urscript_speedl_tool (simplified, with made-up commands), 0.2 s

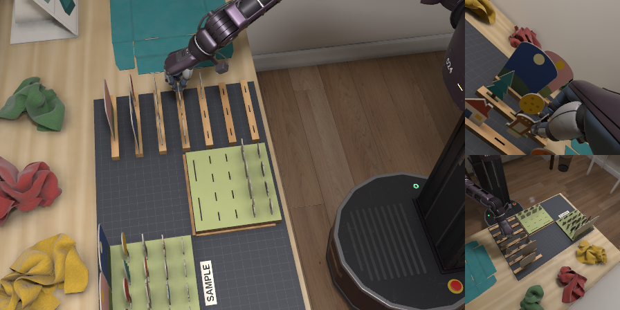R -130 1080 921, -8 100 -1, -99 -8 -14, 0, tips 13 35 105, 14 46 106, 6 37 59, -8 34 53, -18 33 48. Base. Camera 1206, 0 83 56, 100 0 0

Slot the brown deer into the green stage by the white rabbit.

speedl(in_tool([0.041, -0.005, -0.166, 0.00, 0.00, 0.06]), a=5)
rq_move(255)
set_thumb([0.000, 0.000, 0.000])
set_index([0.000, 0.000, 0.000])
set_middle([0.000, 0.000, -0.005])
set_ring([0.000, 0.000, 0.000])
set_little([0.004, 0.000, -0.007])
set_base([0.000, 0.000, 0.00])
